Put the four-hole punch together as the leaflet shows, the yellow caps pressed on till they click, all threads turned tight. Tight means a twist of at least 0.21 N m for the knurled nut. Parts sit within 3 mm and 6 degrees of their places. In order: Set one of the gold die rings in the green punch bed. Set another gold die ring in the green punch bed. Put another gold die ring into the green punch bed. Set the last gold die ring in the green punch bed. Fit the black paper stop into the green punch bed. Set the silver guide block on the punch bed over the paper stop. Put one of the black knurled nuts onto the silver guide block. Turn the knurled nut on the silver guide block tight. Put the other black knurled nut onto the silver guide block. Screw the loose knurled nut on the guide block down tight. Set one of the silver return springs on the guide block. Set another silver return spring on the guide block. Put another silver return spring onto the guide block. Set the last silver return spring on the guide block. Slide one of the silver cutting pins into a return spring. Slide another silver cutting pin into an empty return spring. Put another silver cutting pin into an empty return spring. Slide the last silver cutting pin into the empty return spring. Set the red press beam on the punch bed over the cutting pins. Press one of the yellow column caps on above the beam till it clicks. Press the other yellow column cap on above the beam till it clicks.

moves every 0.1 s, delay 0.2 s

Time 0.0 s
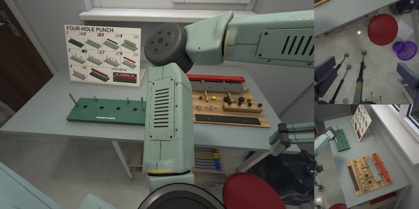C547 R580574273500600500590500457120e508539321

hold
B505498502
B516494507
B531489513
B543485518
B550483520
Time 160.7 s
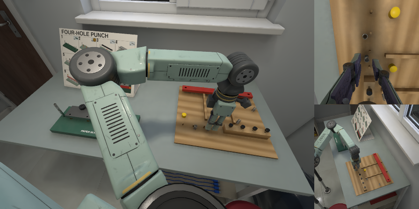C547 R555613324500600500516500599025e465549314

R499511500
R500510500
R500507500
R500504500
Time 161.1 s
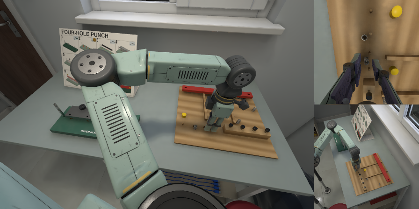C547 R554617325500600500516500599025e465551315

hold
hold
R500500500500500500484
hold
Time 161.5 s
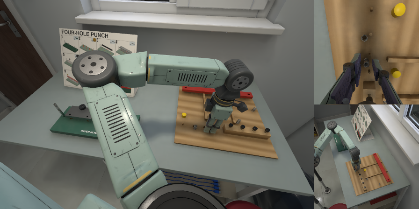C547 R554618325500600500516500599025e465551315

hold
hold
hold
R500500500500500500497
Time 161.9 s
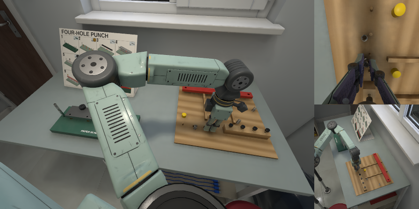C547 R554618325500600500516500599010e465551315

hold
hold
hold
hold
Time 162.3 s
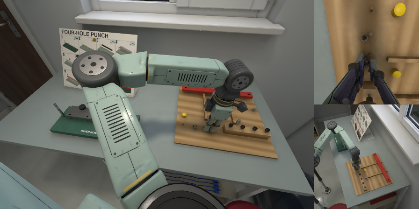C547 R554618325500600500516500599010e465551315

R500489500
R498477500
R492465500
R484457501
R472458502
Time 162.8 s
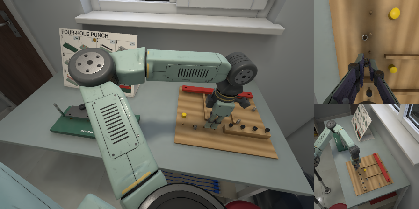C547 R553609325500600500516500599010e463547313

R462464502
R455473502
R449480503
R446488503
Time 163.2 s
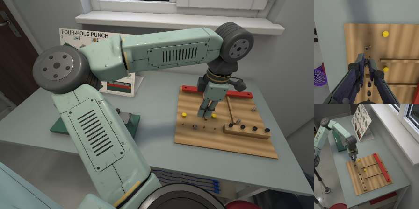C547 R535592326500600500516500599010e451544302

R444492503
R445496503
R446499503e472508461
R444501503e475501455
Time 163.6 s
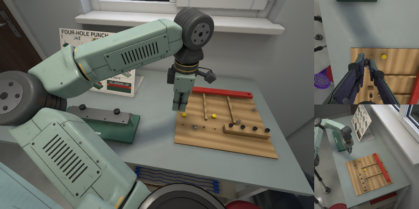C547 R514588327500600500516500599010e436550287

R443500502e480495453
R445500503e484495456
R445501503e487503463
R446501503e491500465
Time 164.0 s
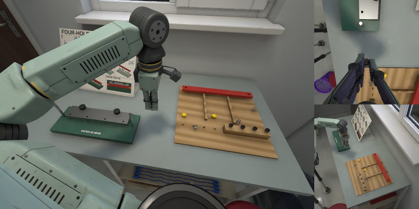C547 R490589328500600500516500599010e427550268

R452501502e495495469
R462507502e495501478
R475517501e495509488
R487531501
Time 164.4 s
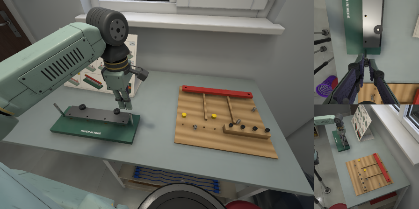C547 R469590329500600500516500599010e423551255

R494540501
R497536500
R499525500
R500512499
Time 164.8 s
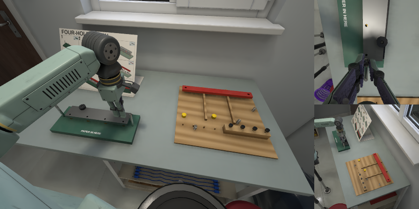C547 R465605329500600500516500599010e421558252

hold
R501500500
hold
hold
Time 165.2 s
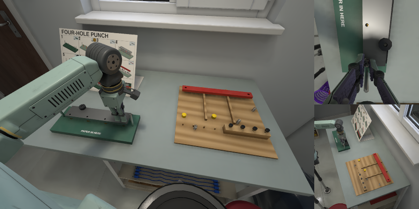C547 R465608329500600500516500599010e420560252

hold
R500501500
R500502500
R500503500
R500503500
R500502500
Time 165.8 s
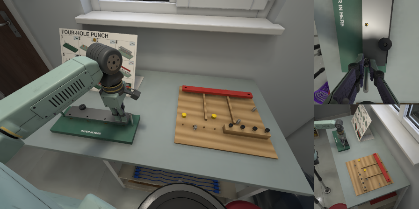C547 R466608329500600500516500599010e420560252

hold
hold
R500500500500500499512
hold
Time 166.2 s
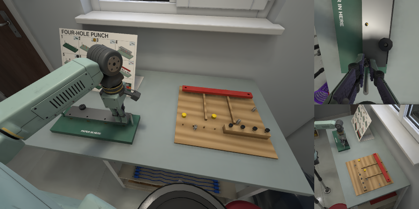C547 R466609329500600500516500599010e420561252

hold
hold
hold
hold
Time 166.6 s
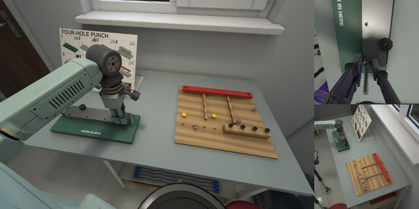C547 R466609329501600500516500599022e420561252

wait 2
R500490500
R500479500500500500503
R504466500
R510456500
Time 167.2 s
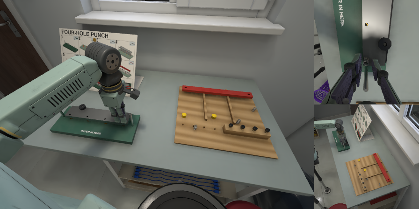C547 R465605329500600500516500599023e421559252

R521455500
R531462499
R541472498
R548481498
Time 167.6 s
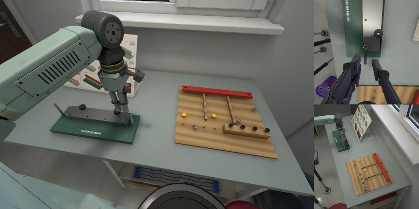C547 R474586329500600500516500599025e424549257

R551491498e514488531
R553498498e514495536
R552501498e516502541
R554501498e520502544
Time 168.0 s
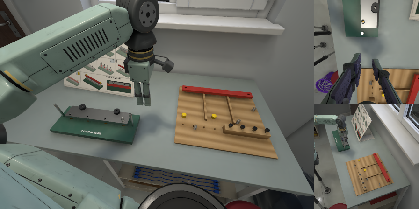C547 R496581328500600500516500599025e431542270

R553504498e523498540
R552508497e525504543
R550515497e526507541
R548523498
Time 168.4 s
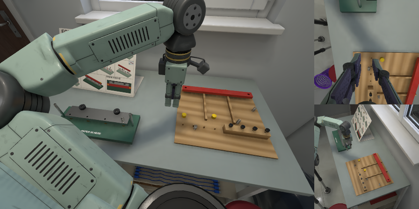C547 R519583327500600500516500599025e440543288

R540531499500500500500
R532538498
R522544499
R513545500
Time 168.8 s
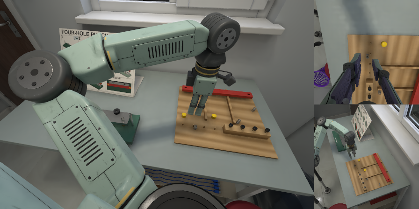C547 R539598326499600499516501599025e451544302

R505535500
R501523500
R499510500
hold
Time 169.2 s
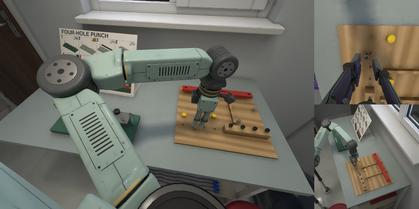C547 R541611326500600499516501599025e453550306

R500501500
hold
R500500500
hold
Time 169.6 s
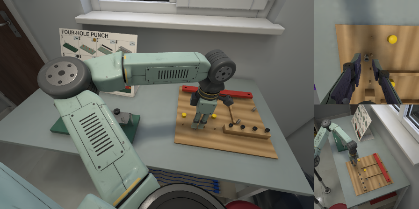C547 R541612326500600500516500599025e453550306

hold
R500505500
R500509500
R500511500
R500510500
R500507500
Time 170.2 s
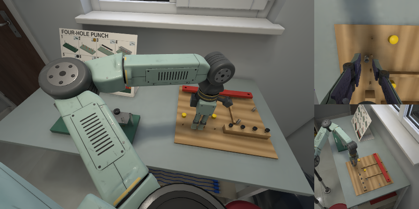C547 R541614326500600499516501599025e453552307

R500504500
hold
hold
R499500500500500500483
